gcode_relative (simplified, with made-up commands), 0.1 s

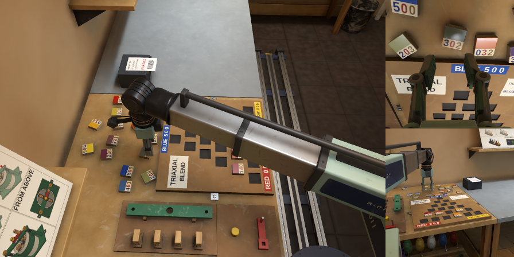R 748 -308 64, 0 0 -100, 8 -100 0, 42. Base. Camera 595 210 842, 2 -60 -80, -100 -4 0

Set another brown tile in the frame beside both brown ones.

G91 G1 X22.5 Y0.6 Z-2.1 A0.0 B0.1 C0.5 S42.0
